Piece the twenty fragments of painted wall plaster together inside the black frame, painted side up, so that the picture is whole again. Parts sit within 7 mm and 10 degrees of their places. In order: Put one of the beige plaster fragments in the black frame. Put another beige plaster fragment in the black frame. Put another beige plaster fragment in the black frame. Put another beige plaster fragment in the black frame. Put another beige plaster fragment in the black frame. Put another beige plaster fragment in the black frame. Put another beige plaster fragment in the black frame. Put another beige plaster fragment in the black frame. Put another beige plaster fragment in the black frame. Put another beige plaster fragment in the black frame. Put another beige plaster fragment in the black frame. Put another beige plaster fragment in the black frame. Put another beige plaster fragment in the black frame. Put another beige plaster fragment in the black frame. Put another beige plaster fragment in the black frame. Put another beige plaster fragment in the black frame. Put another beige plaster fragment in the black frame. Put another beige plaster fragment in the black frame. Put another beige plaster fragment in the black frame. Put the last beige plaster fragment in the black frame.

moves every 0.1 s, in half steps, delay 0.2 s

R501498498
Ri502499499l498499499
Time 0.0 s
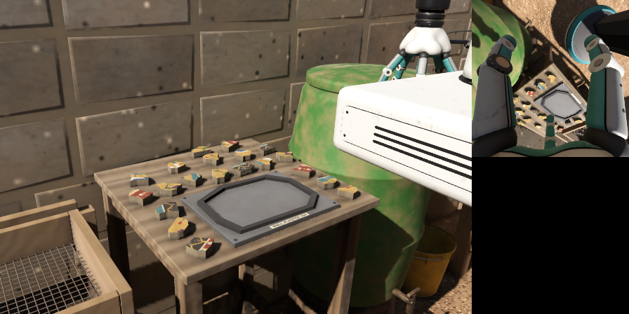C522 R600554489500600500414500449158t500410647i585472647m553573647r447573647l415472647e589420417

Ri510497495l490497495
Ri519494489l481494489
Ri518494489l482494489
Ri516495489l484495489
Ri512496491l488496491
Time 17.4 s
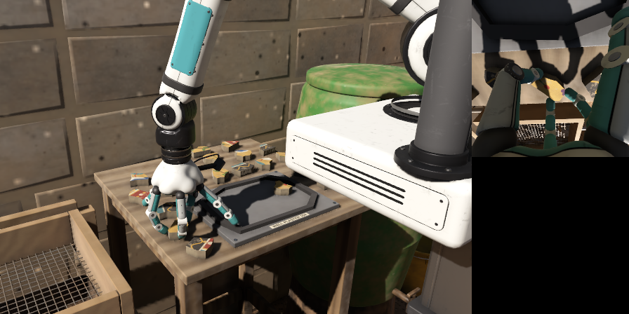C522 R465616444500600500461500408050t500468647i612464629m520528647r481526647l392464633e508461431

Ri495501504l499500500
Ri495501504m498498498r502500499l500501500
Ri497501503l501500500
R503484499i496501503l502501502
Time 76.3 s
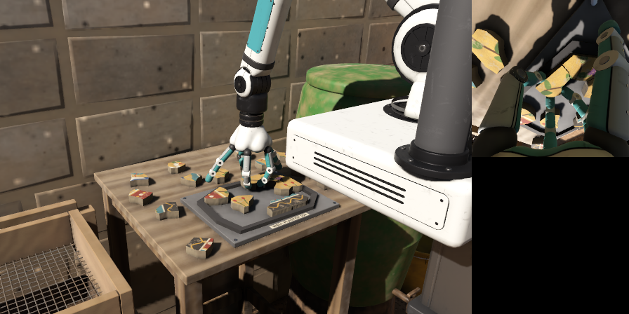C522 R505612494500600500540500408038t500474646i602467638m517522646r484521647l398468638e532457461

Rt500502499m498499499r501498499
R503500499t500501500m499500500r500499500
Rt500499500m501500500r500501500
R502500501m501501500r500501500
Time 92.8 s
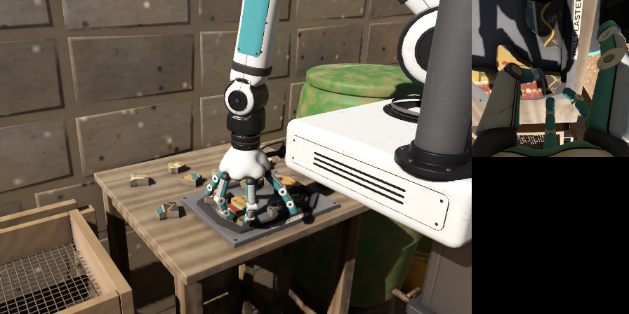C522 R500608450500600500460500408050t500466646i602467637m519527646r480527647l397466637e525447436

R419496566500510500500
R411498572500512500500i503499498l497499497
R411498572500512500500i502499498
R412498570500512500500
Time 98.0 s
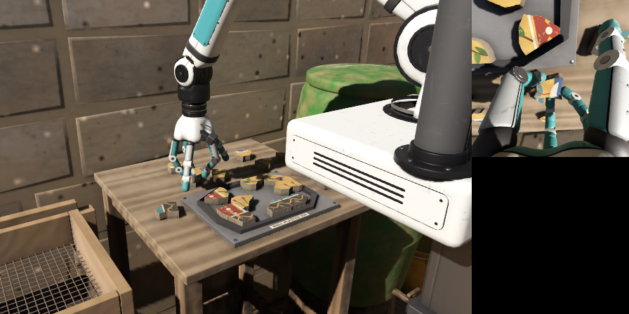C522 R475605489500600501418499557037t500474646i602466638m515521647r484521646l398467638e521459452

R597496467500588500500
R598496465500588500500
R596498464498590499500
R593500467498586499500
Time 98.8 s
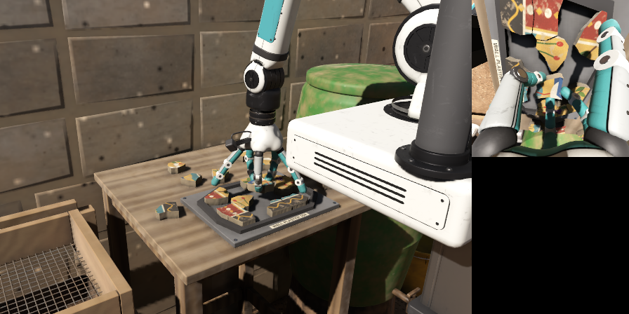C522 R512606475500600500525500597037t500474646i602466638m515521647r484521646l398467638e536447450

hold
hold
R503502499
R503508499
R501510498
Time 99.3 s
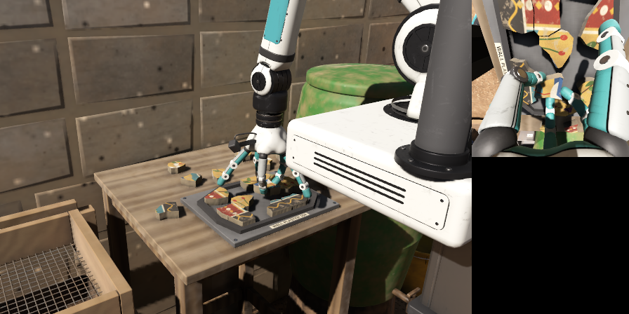C522 R514606475500600500528500596037t500474646i602466638m515521647r484521646l398467638e536448450

R501510498
R502508494
R503508490
R502512492
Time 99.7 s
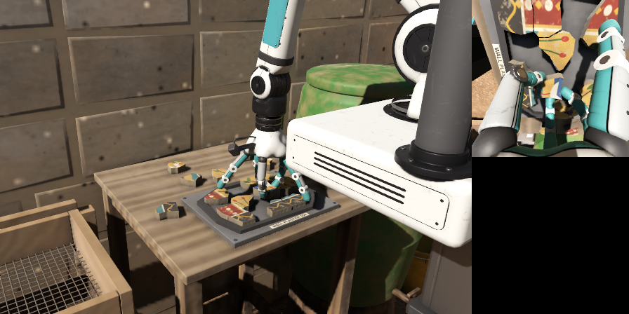C522 R513609474500600500528500596037t500474646i602466638m515521647r484521646l398467638e534449452

R503516497
R503512499
hold
hold
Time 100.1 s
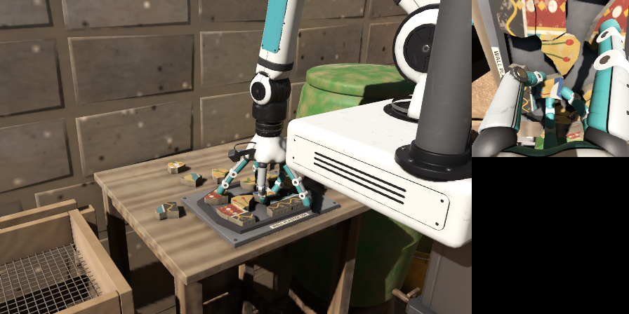C522 R514612473500600500528500596037t500474646i602466638m515521647r484521646l398467638e532452453

hold
Rt500501500m498499500r501499500
R502500501t500499500m500499500r500499500
Rm500501500r500501500
Rm501501500r500501500
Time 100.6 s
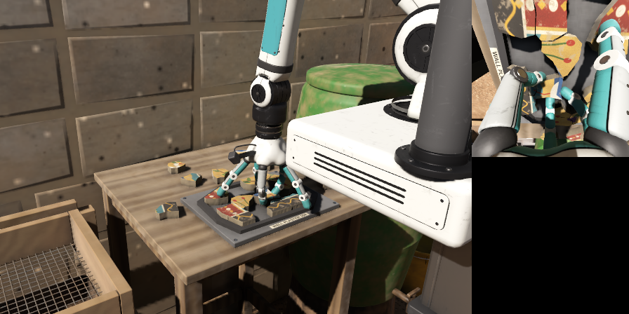C522 R513613473500600500528500596038t500474647i602466638m516521647r484522647l398467638e532452453

R503496499t500499500r499501500
R503492499m501502500r499501500
R504480499t500495500i501500500m503504500r497504500l499500500
R505470504t500492500i505499496m505507500r495507500l494498496
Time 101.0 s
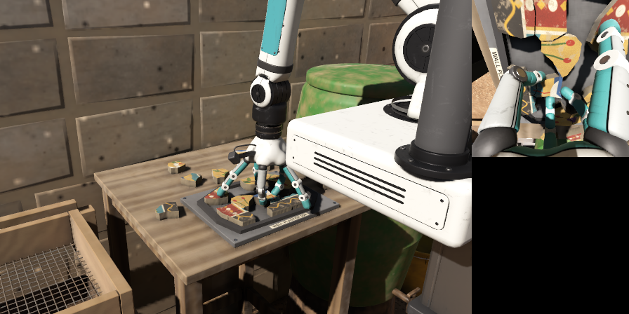C522 R513612473500600500528500596040t500472647i602466638m517522647r483523647l398467638e532451453

R517470520498498499500t500491500i508498494m505507500l492498494
R529476541498494499500i507498494l493498494
R544486565500490500500i506498495r499502500
R553494583500486500500l496499496
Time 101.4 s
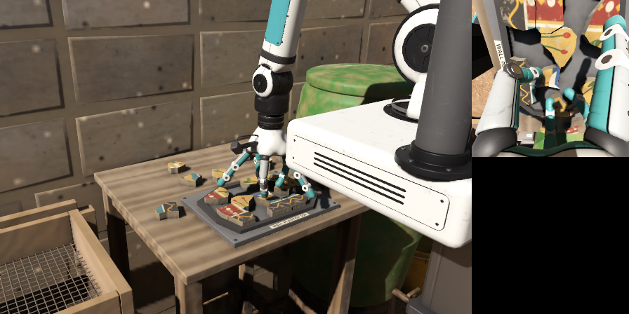C522 R516606477500600499526501597057t500463647i609465633m521529647r478529647l391465633e538448452

R557498588500486500500i502499498
R557498588503486499500i501500499
R558498586503486499500l498499498
R558498586501486498500i502500498
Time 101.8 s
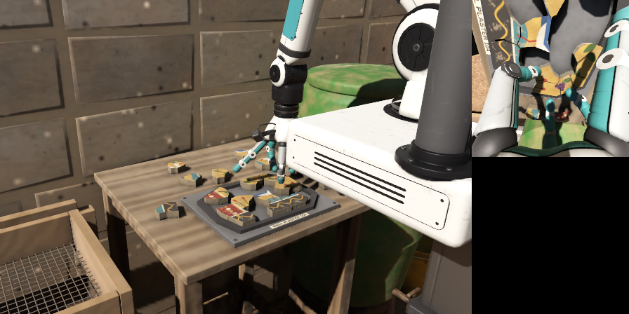C522 R528606496500600500516500599059t500462647i611464631m522530647r478530647l390465632e547449461

R557498588500486500500
R556502586500486500500i503499497l496499496
R548512572503488499500
R536522552503492499500
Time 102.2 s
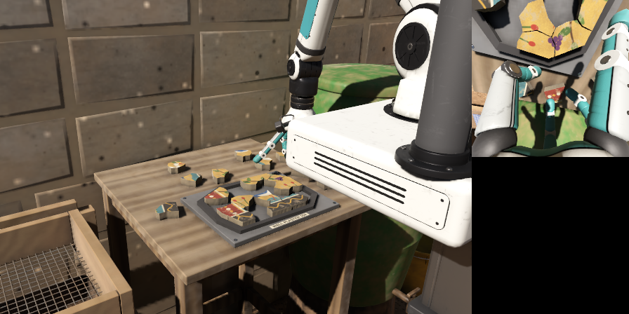C522 R540606515500600499505501600059t500462647i611464631m522530647r478530647l390464632e555454469

R518516527
hold
R501498498
hold
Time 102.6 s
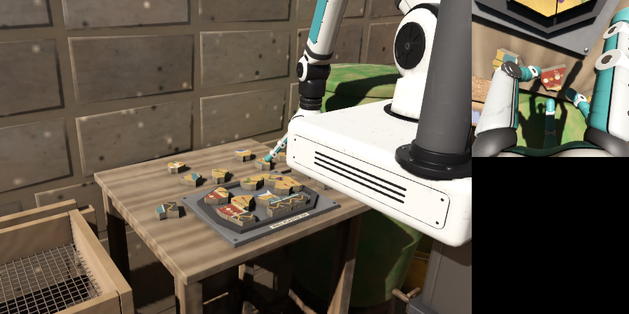C522 R545609522500600500501500600059t500462647i612464630m522530647r478530647l390465632e557458474

hold
hold
R500516500500498500500
R500532500
R503532499
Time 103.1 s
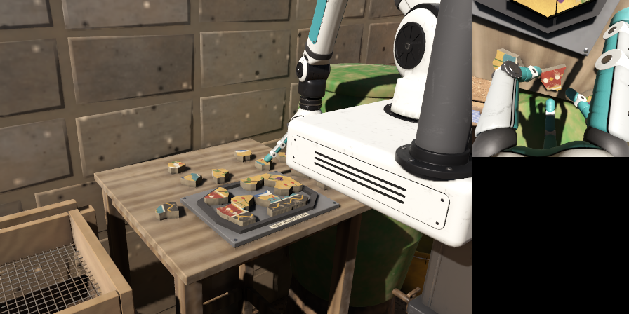C522 R545610522500600500501500600059t500462647i612464630m522530647r478530647l390465632e557459474

R503520499
R503510499
R501502498
R501498498
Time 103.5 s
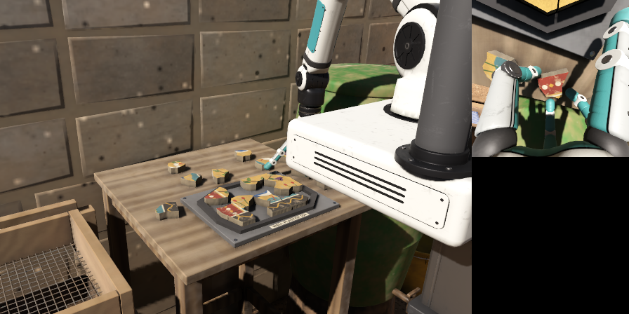C522 R545616522500600500501500600059t500462647i612464630m522530647r478530647l390465632e556462477

hold
Rt500502500i501499499m498498500r501498500l497499497
Rt500505500m496495500r504496500
Rt500508500m494493500r505493500
Rt500510500i501500499m494491500r507491500
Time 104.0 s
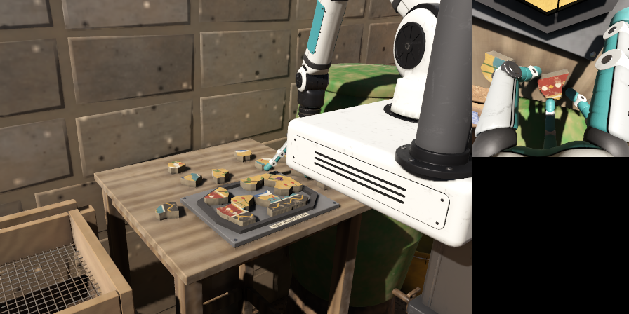C522 R545616522500600500501500600057t500463647i612464630m521530647r478529647l390465632e556462477

Rt500511500m493490500r507490500
Rt500501499m499498499r501499499l498499498
Rt500503497i499500501m498498497r502498497l500499500
Ri498501502l502500501
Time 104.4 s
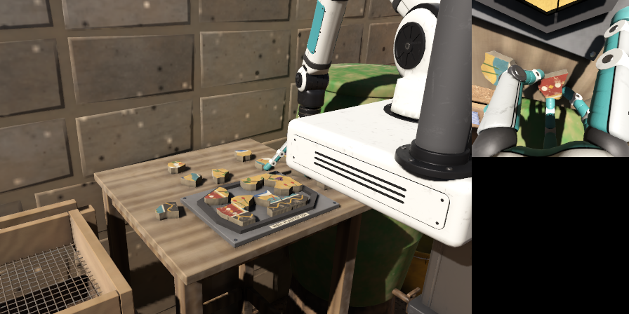C522 R545616523500600500501500600043t500470648i612464630m517523649r483524649l390464632e556462477

R501494498i497501503l502501502
R501472498t500503499i497501503l502501502
R497452495l504502503
R482448479500506500500l502501502
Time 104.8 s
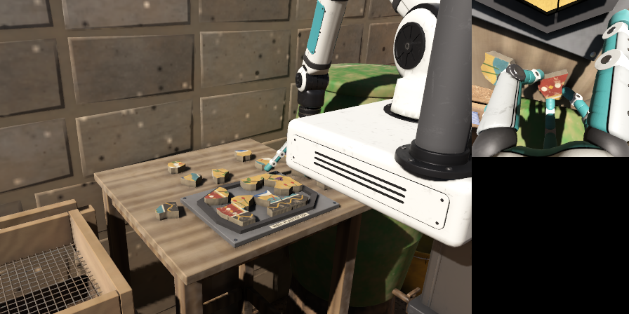C522 R545615522500600500501500600044t500469646i609465633m518524647r482524646l391465633e557461476

R461458458500514500500
R438476433500520500500m498499499r501498499l502500501
R420492417500526500500l501500500
R413498411499528502500
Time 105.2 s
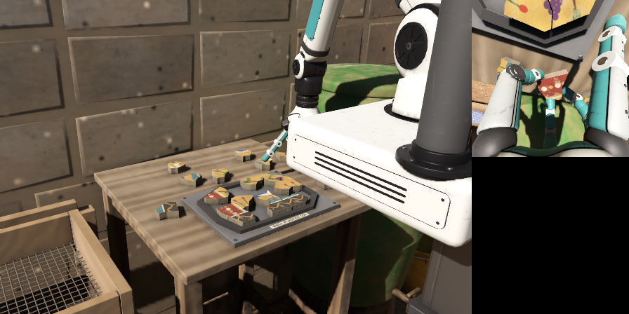C522 R539605516500600500508500600044t500469646i607465635m518524646r482524646l393466635e553453468

R413498411499528502500i500500499r502497499l503501502
R416498409499528502500
R416500409499528502500
R415498411499528502500
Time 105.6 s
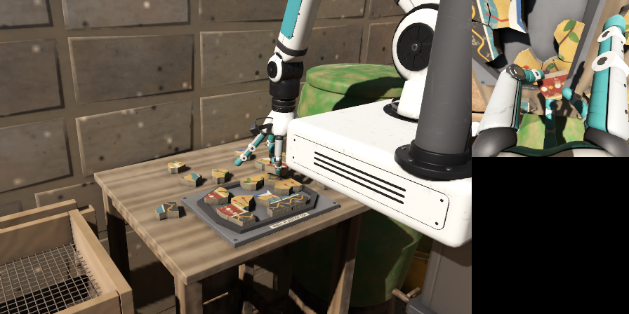C522 R520605497500600500528499596044t500469646i605466636m517524646r482524646l396466636e541450458

R415498411497528501500
R415498411497528501500
R417500414499526502500
R431502429499522502500
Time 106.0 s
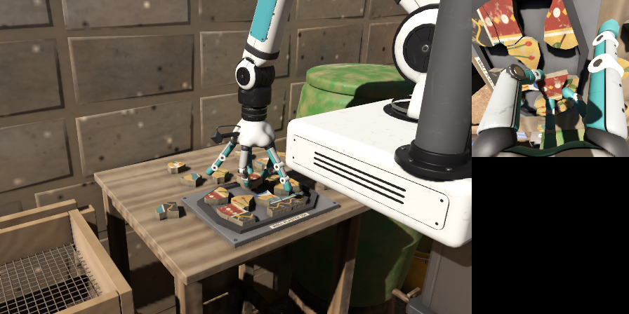C522 R501605478501600500548500588044t500469646i602467638m517524646r482524646l398467638e530450448

R450504448499516502500
R473504472499510502500
hold
hold
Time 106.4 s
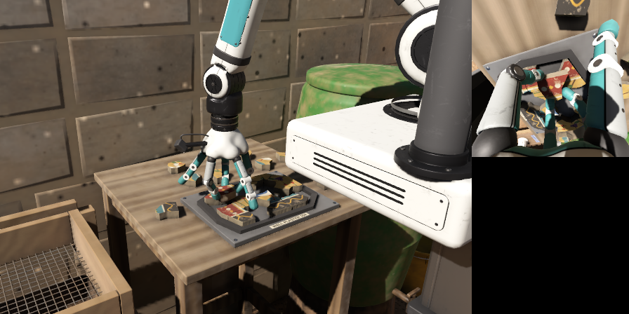C522 R487606464500600500560499580044t500469646i602467638m517524646r482524646l398467638e523451441

hold
R502502501500498500500
R501506503500496500500
R501508503
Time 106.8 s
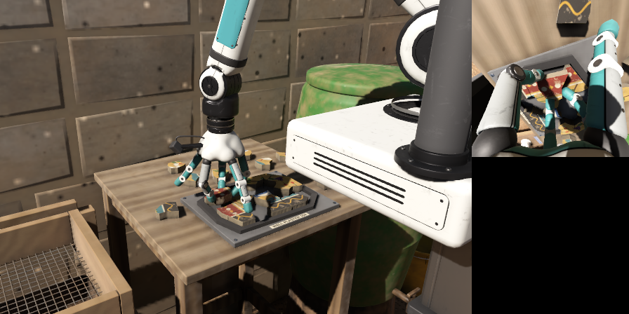C522 R487607464500600500561500579044t500469646i602467638m517524646r482524646l398467638e523451442

R504508501
R504506499
R504504499
hold
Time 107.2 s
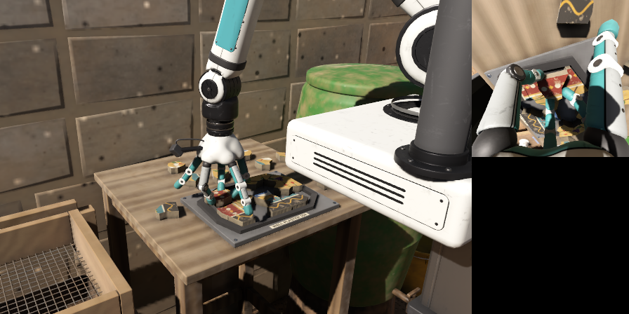C522 R487609465500600500559500580044t500469646i602467638m517524646r482524646l398467638e522453443

R502500501
hold
hold
R504500499i503499497m499499500r502498499
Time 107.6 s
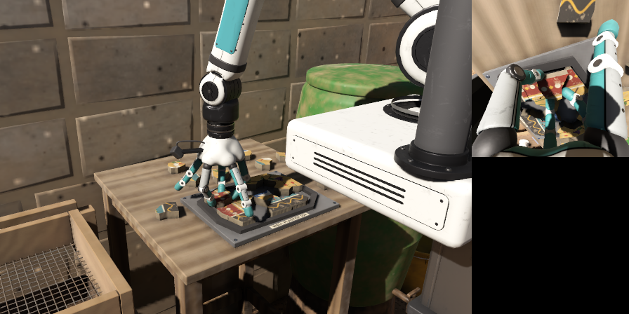C522 R487609465500600500559500580044t500469646i602467638m517524646r482524646l398467638e521453443

Rt500501500i501500499r501499500
Rt500499500i501500500m500501500r500501500
Rr499501500
R503496499t500499500m501501500
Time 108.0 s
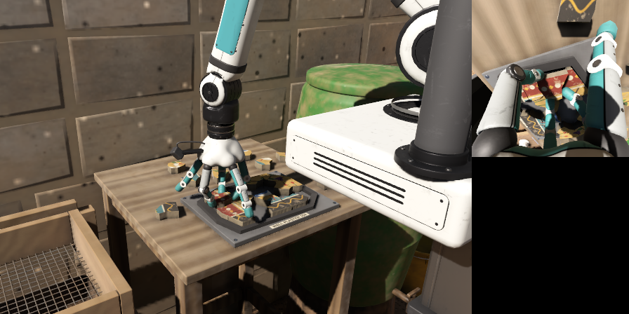C522 R487610465500600500559500580045t500469647i600468640m518524647r482525647l398467638e521453443

R503492499t500499500m501502500r499501500l499500500
R502486501t500495500i506498495m504504500r497504500l494498496
R498480499t500492500i508497494m506507500r495507500l492497494
R480482498500498500500t500492500i508497493m505507500r495507500
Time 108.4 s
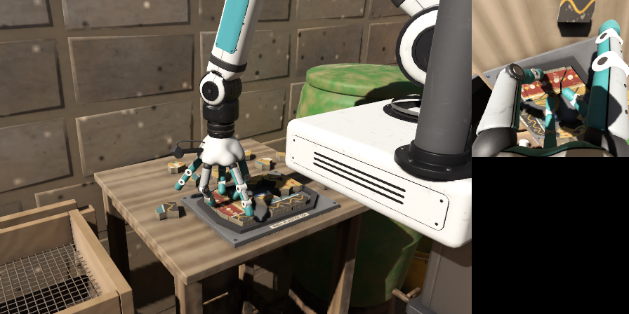C522 R487608465500600500559500580050t500467647i603467637m519526647r481526647l396466637e522452442

R457488496500496500500i506498495r497505500l496499496
R433494493500494500500l496499496
R416496494500492500500i503499497m501501500
R408498491500490500500l496499496
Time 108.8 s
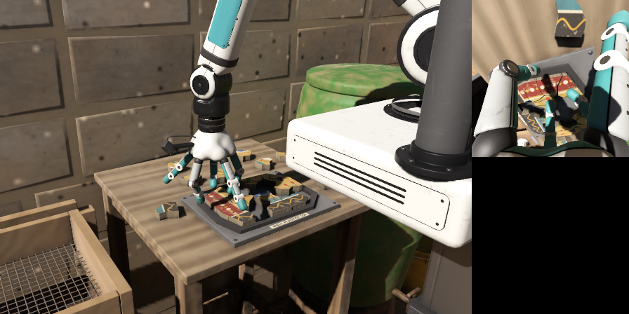C522 R478606464500600500557500582066t500459647i611464631m524533647r476533647l392465633e520453440

R410500492499490502500
R426512495499492502500
R446522497l494498494
R473516498499498502500
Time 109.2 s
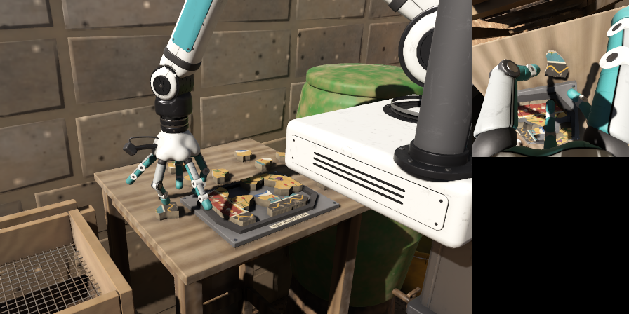C522 R459607463501600500551500586066t500459647i612464629m524533647r476533647l392465633e511460438

hold
R503498499l496499496
Rl496499496
R503502499
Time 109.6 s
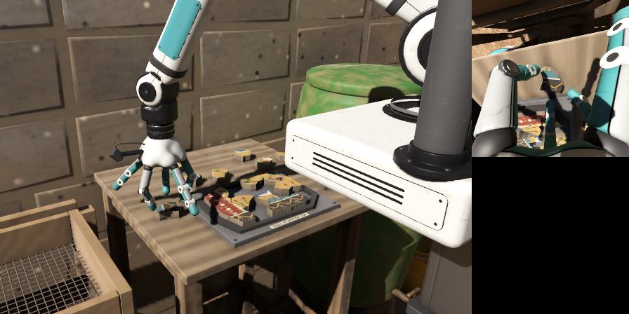C522 R455609462500600500551500586066t500459647i612463629m524533647r476533647l390464631e509463439

R504516501
R504530501
R504528501
R502518501
